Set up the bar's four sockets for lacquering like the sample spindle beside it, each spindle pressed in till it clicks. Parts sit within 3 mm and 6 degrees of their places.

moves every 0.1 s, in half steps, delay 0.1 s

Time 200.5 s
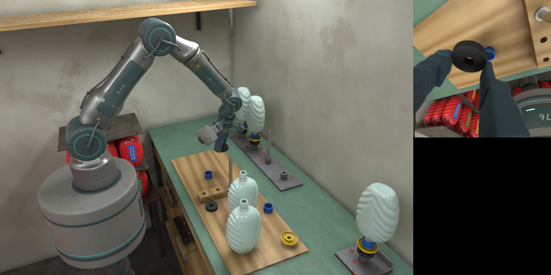C529 R509674544479597515453503412045e456547507

R591436542506546501500
R591438544507548505500
R591440546505550509500
R594444547506552511500
R594452551506552513500
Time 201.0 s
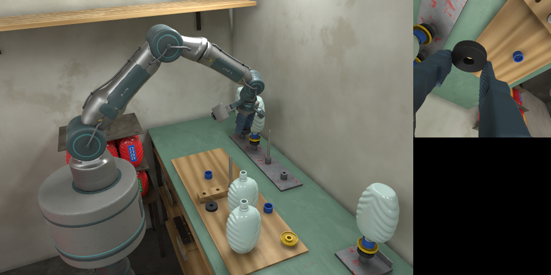C529 R536658556483595528417501444045e464554507

R594462551506550515500
R588478550506542515500
R579494543506532513500
R555506533505520507500
R533512520
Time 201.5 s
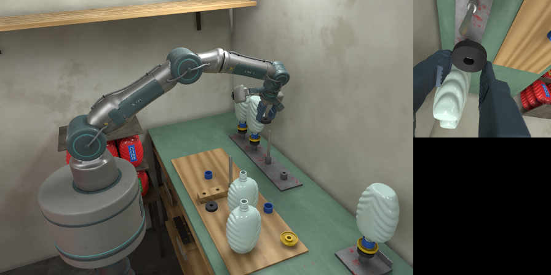C529 R555655566482592535405492470045e478576511

R513506508502502500500
hold
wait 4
R496498499
hold
hold
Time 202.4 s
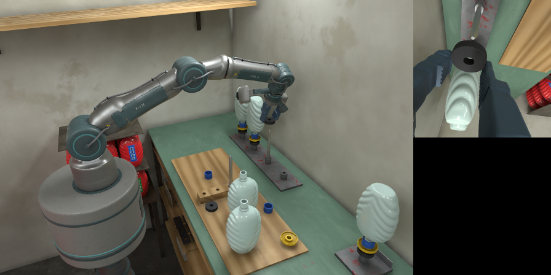C529 R557656567482591536405493471045e479580512

hold
R499516492500502498500
R502536488499502496500
R503548490
R501548496
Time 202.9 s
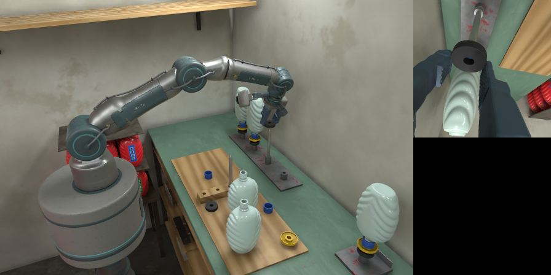C529 R557662566484592536404494472045e480580511

R498550498
R496552499504500501500
R498564498515500504500
R500574498525500507500
R500584498527500508500
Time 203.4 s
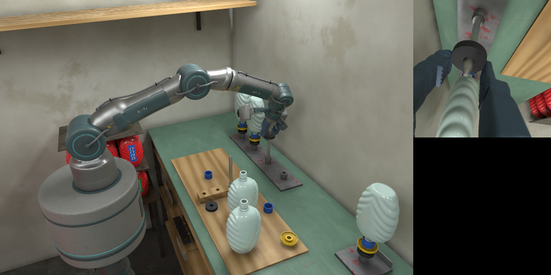C529 R557680566480586547405494470045e484589510

R499584496523502507500
R500576498513502504500
R500562498
R500546498
R500532498
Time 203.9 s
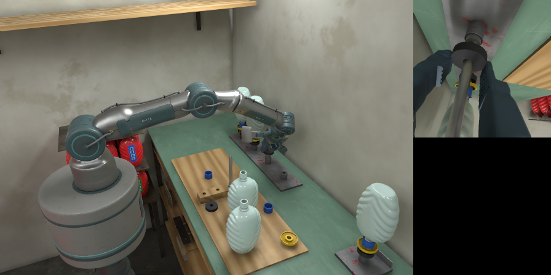C529 R557698566477581554405494470045e488604507

R500514498
R499502496
hold
hold
R498496498500500500500
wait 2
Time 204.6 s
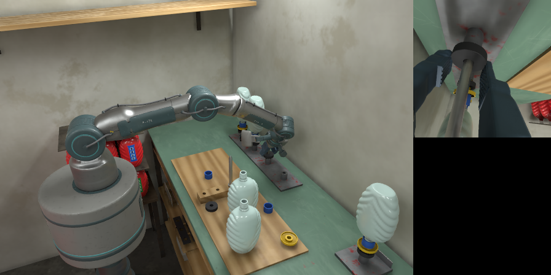C529 R557700566477581554405494470045e488606507

hold
R498496498
hold
hold
hold
R498496498500500500517
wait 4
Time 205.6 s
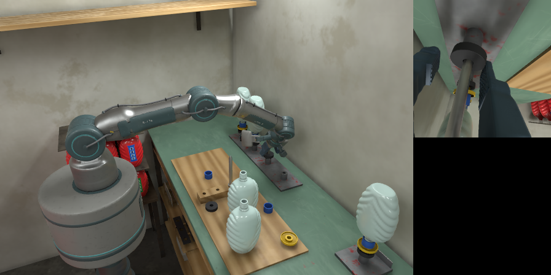C529 R557700566477581554405493470062e488606507

R497494496
R497490494500502498500
R499482490
R502474484
R506460473
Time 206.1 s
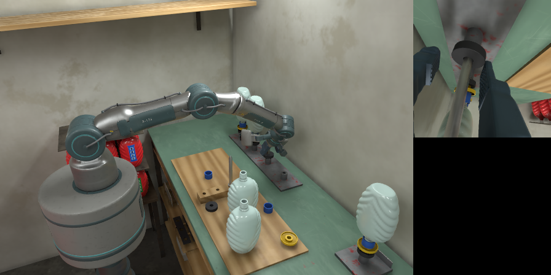C529 R558696563478581554405494470062e488602506

R510446460500498500500
R509442438498494498500
R505450419497490496500
R503460405497488494500
R501470395495486495500
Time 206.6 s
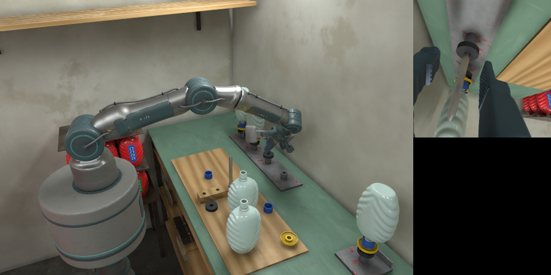C529 R560685547477583552406496465062e488593498

R498478389493486495500
R496482387493488495503
R492486388493488497500
R492488390495488497504
R494492390495488497500
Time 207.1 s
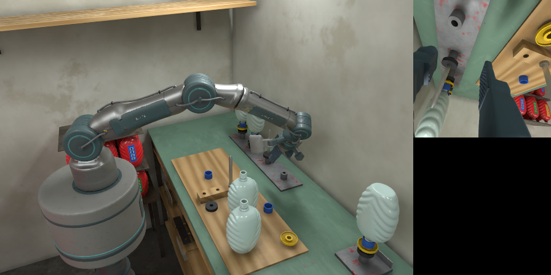C529 R559681515475586545411498454067e487587484

R494494388495488497500
R494496390495490497500
R492498390495492497503
R494500390495494497500
R494504390496494499500
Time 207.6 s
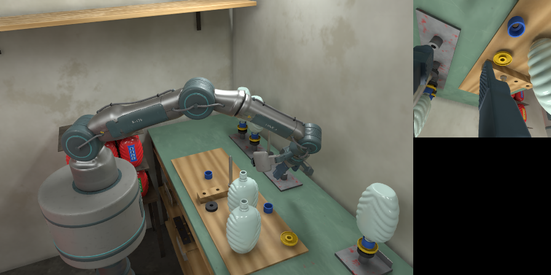C529 R558680489474587541415499448070e487587471

R494508390496494499500
R492512390495496497500
R495514392495498497500
R495520392495500497500
R497530393495502497500
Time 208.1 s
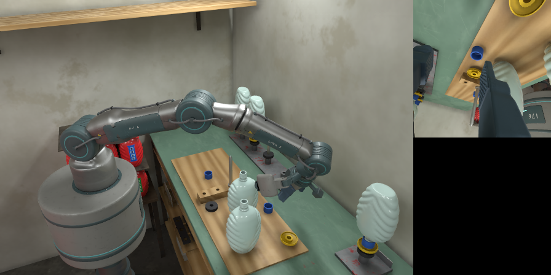C529 R557684460474589538416499445070e486593457

R498536397
R495546410497504496500
R493552424497504496500
R491548449497504496500
R490536473
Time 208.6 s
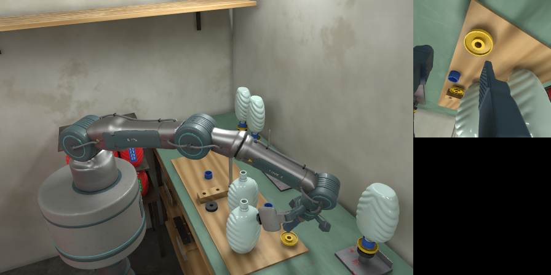C529 R556697438477590537415500448070e486606445

R493518491498502498500
hold
hold
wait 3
R497496505
hold
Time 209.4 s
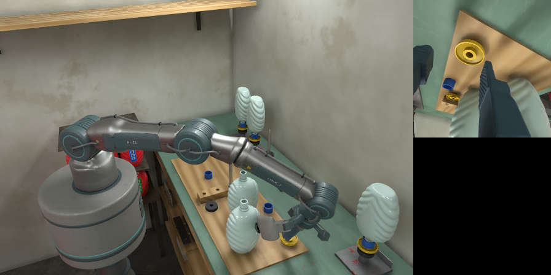C529 R556699436478591536414500449070e486607445

hold
hold
R485512506
R477528511500498500500
R476540518
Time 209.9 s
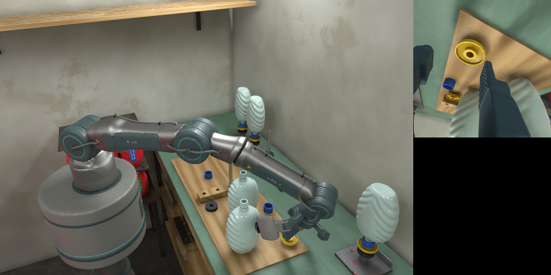C529 R554701437478591536414500449070e486605445

R482542519
R486536516
R490524512500500500460
R495510507500500500460
R499502504500500500460
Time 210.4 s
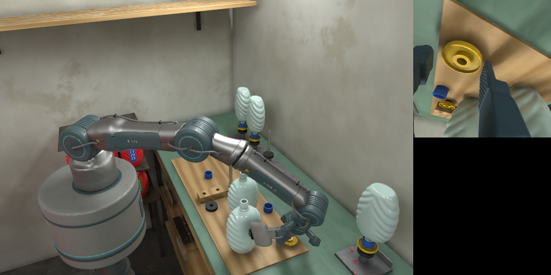C529 R551711441478590536415500448062e486607446

R500498502500500498460
R498498502500500498490
R496498503500500500490
R496498501500500500490
hold
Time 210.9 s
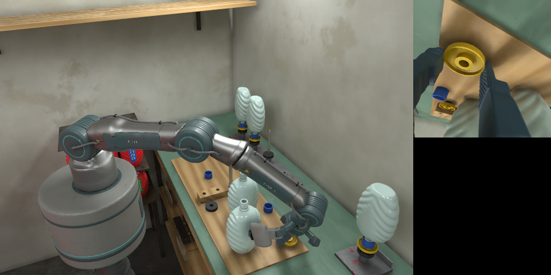C529 R552711441478591536415500448057e486607446

hold
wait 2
R496478503
R497456505
R496432515498504502500
R494422529499506504500
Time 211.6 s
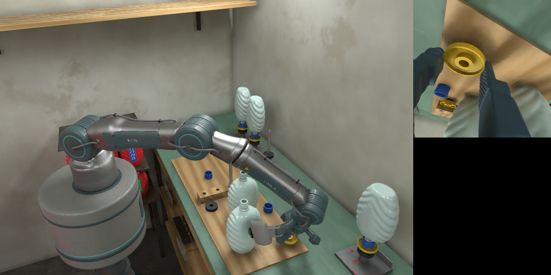C529 R552706442478591536415501448057e485601447

R491416552499508506500
R490416570501510508500
R490420584501512510500
R491428590501512510500
R493434594499510508500
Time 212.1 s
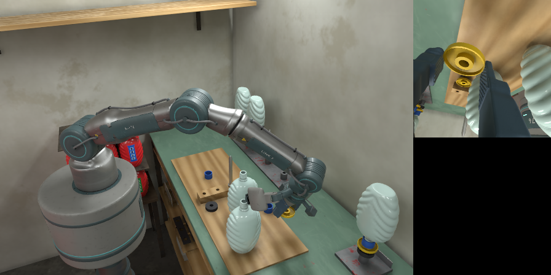C529 R550684460476589538410494457057e483583457

R493438596499508506500
R494440598499508506500
R492444598501506504500
R494448600501504504500
R496450602500504502500
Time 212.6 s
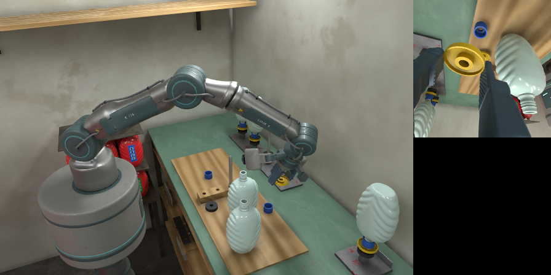C529 R550671482475589538408490463057e480571470

R499454605
R497456605
R499460605500500498500
R501462605500498498500
R501466607502496498500
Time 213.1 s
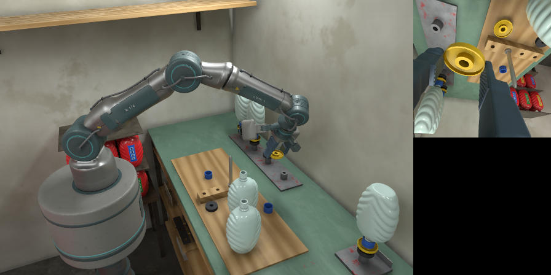C529 R551659512475589537407489464057e478566484

R503468607501496496500
R503472609501496494500
R506474610503494492500
R506480610505492491500
R508486610505492491500
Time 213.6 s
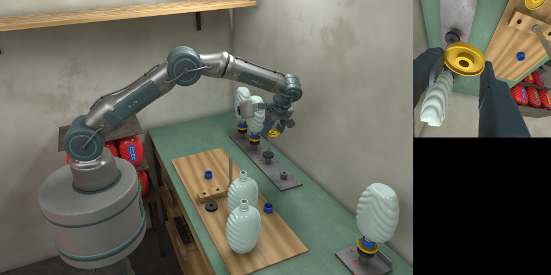C529 R553653537478590537409494460057e477568498

R507496606503492492500
R508504598503492492500
R504512574503494493500
R501512548
R499506522
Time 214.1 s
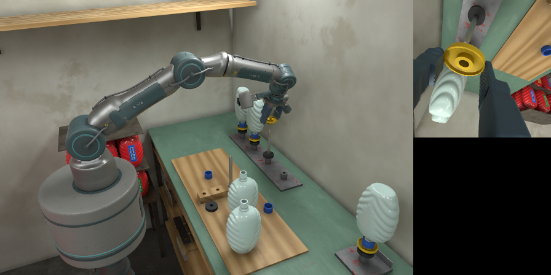C529 R556655561480591537411500453057e479576509

hold
hold
hold
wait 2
R497498496
hold
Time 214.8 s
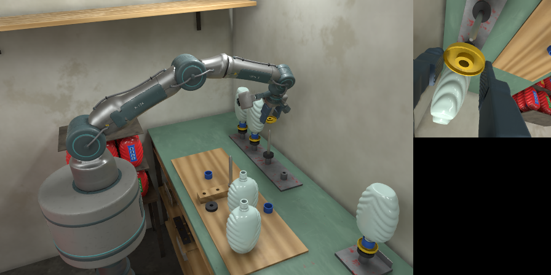C529 R556655563481591538411500454057e479577509

R497498496
hold
hold
R500516500502500500500
R502534500504500499500
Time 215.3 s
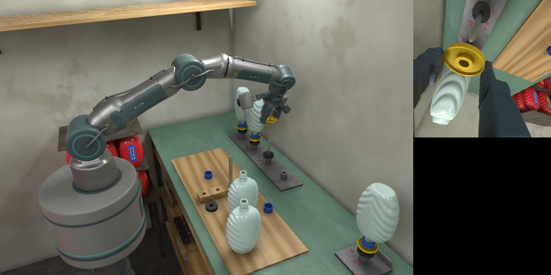C529 R556656563481591538411501454057e479578509

R502546500
R500544498
R496546499
R496548499
R498560500
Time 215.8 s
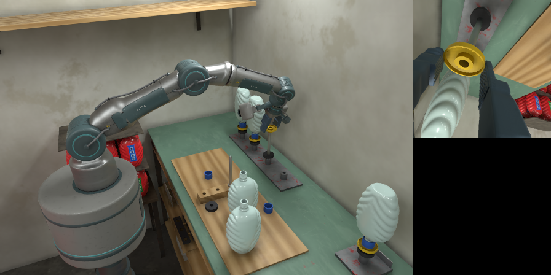C529 R556669563481590539412502453057e481583509

R498574498
R500586498
R500584498
R499570496
R499556496
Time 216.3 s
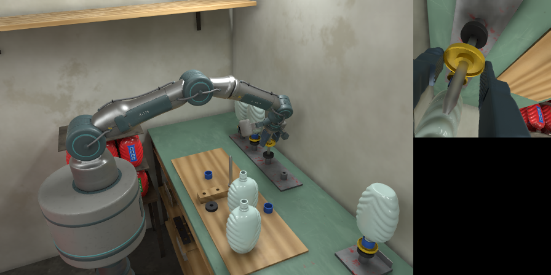C529 R556689563480590539412501453057e485594510

R500540498
R500530498
R500514498
hold
hold
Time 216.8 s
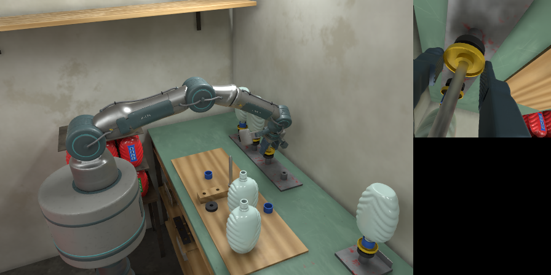C529 R556697563481590539412501453057e486598511

hold
R498498498
hold
R498496498
hold
R498496498500500500513
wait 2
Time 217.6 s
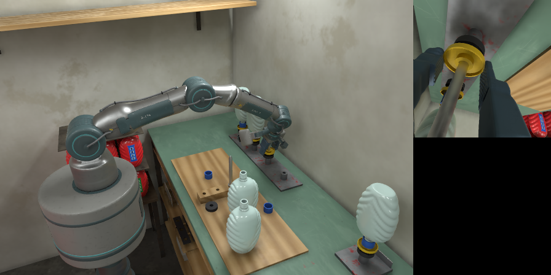C529 R556697563481590539412502453058e486598511

hold
R498494498
R495490497
R497484490
R502474484
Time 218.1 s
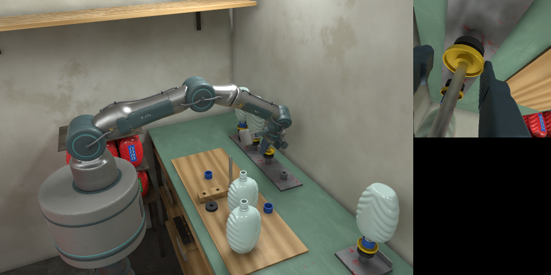C529 R556696563481590539412502453070e486596510

R509460475
R513440466500498498500
R516422459499494490500
R514410454499486478500
R504410455497478468492
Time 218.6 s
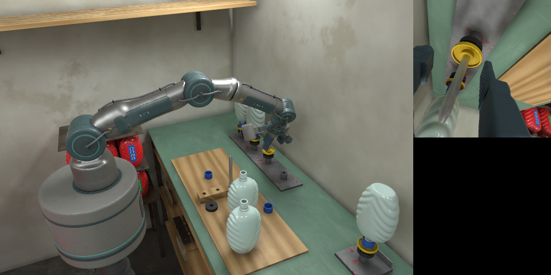C529 R560682555484591538413505451070e483584505

R486426462493472467500
R466450471492468469483
R442474476488464473500
R420494477487462480495
R400514480486462488500
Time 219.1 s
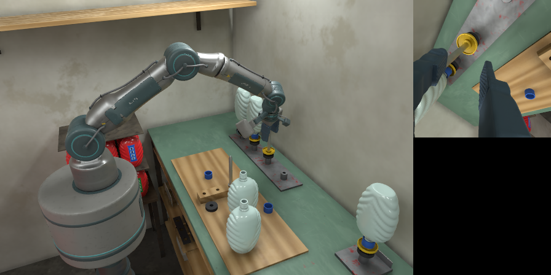C529 R550669546500595530437523426048e470560503

R390530479485464496500
R388542482486470502500
R390548481487474508500
R390552481490478512500
R392554481490482516500
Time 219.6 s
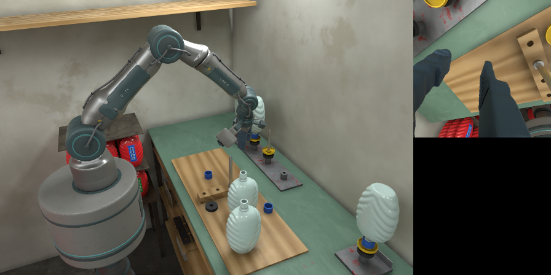C529 R525679542493598519458515410048e462551505

R394556479490486518500
R398556478490488518500
R402558480492490515500
R415554482494494513500
R438544487495498511500
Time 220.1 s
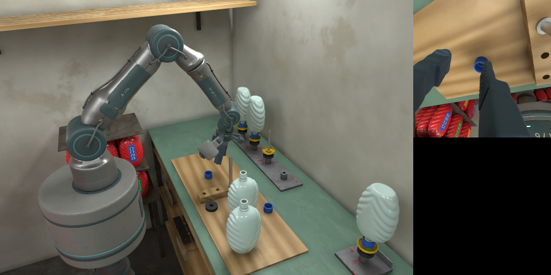C529 R497695537477597510468502405048e462553509

R462528491
R481512497
hold
hold
hold
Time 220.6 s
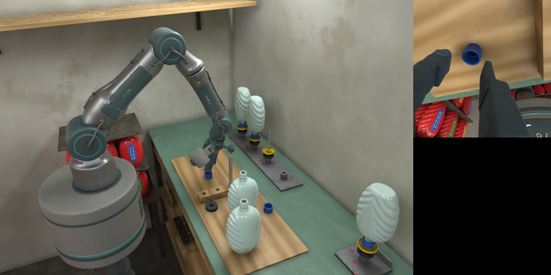C529 R492699536474596509468500405048e463555510

hold
hold
R500500500
hold
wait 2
R492512501
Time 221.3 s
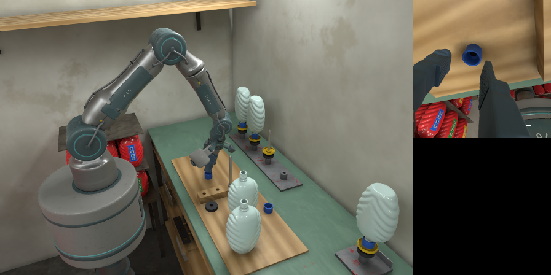C529 R492700536474596509468500405048e463555511

R486530504
R484542504
R486542504
R488534502500500500500
R490526501500500500460
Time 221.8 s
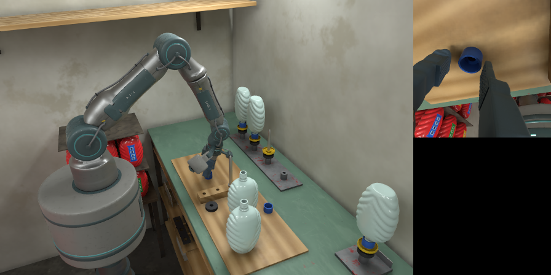C529 R489710537474596509468500405048e467561514

R494512503500500500460
R498502502500500500460
R500498502500500500465
hold
hold
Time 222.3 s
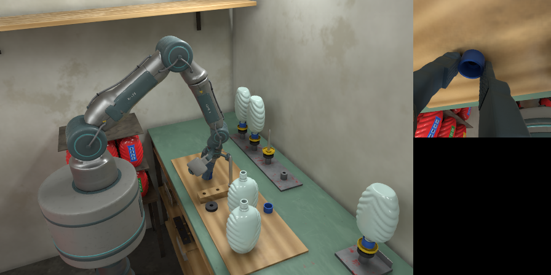C529 R489711538474596509468500405034e468563515

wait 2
R498476498
R500454500
R513432504501500496500
R528422512503502493500
R549416521505508489500
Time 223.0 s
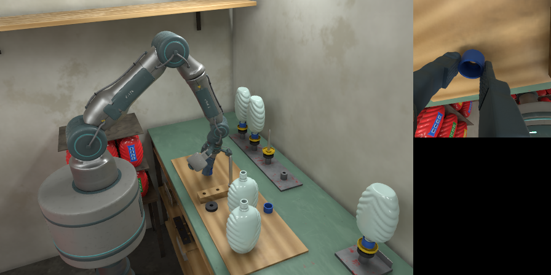C529 R491701538476597510468501405034e462554512

R566416527506512487500
R577416531508516487500
R582418535508522489500
R582420535507528491500
R582420535505532495500
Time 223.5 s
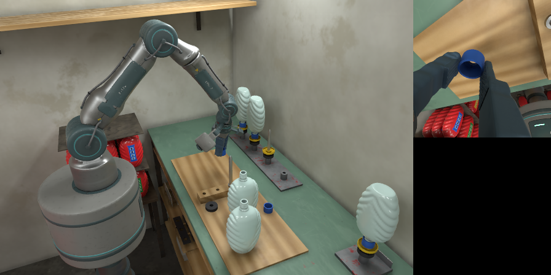C529 R509680546488598517455510411034e456547508

R584422535506536499500
R586424536506540501500
R586428536505546505500
R588434538503550510500
R592442539502554514500
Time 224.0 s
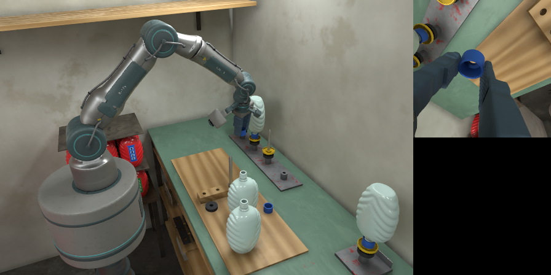C529 R532661555494597524426511434034e460551508

R595456541502556516500
R592476537502550516500
R583494533502538512500
R562508525501524506500
R539514517500512502500
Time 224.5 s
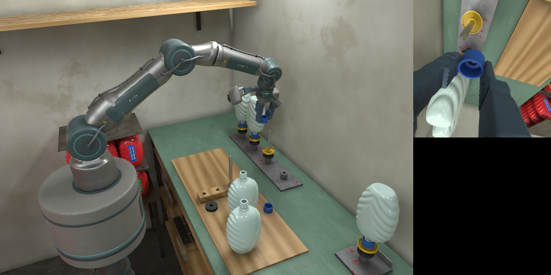C529 R555654564492596526404500470034e474571513

R515510508
hold
hold
R498498498
hold
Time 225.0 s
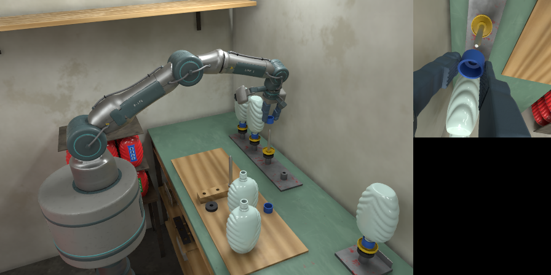C529 R559656566493596527404500474034e476575514

R498500498
R499512494
R503528490502500500500
R503540492
R499544496
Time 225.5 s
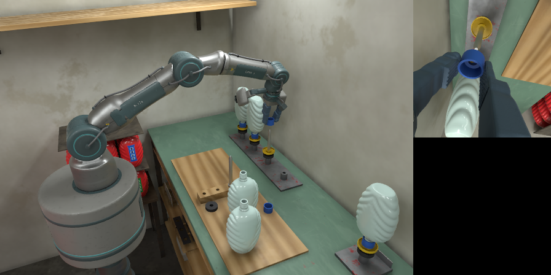C529 R560660565493596527404500473034e477577513

R496542499
R496540499
R498548498
R500562498
R500572498
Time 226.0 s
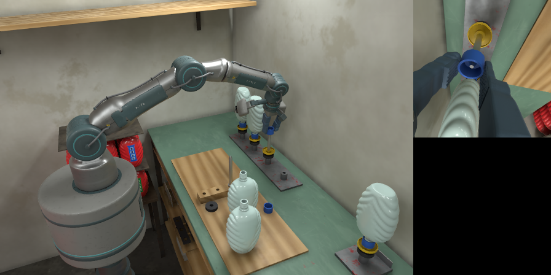C529 R560675565492596527404500473034e480582514

R500574498
R500564498
R500548498
R500534498
R500524498
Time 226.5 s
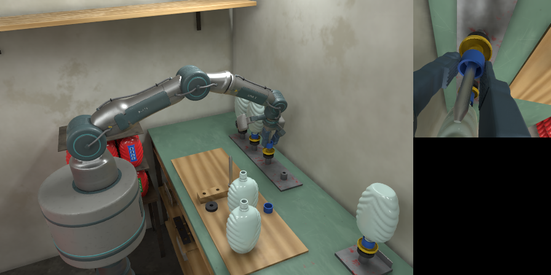C529 R559689565492596528404500473034e482590515

R500512498
hold
hold
R498498498
hold
hold
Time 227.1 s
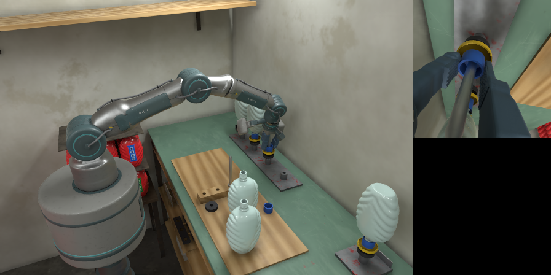C529 R559692565493596528404500473034e482591515

hold
R498498498500500500514
hold
hold
hold
hold
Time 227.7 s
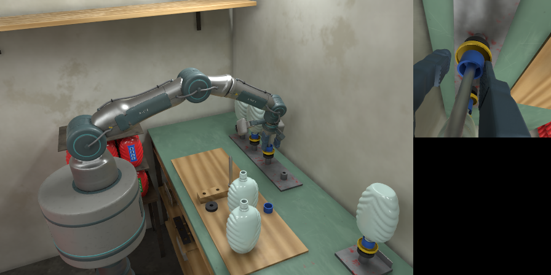C529 R559692565492596527404500473048e482591515

R498494498
R495490495
R498480488
R499468482
R508448471500502498500
R515432462
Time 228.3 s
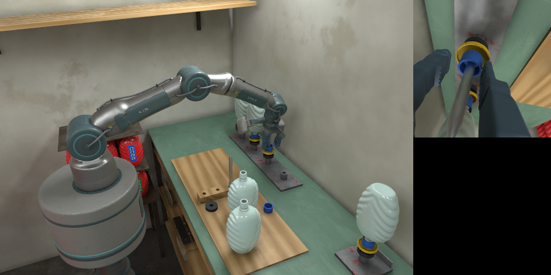C529 R560688562493596528404500473048e481586513

R526416454501506494500
R535408451500508488500
R541400448499512482500
R545400445499512480500
R544404443499514478500
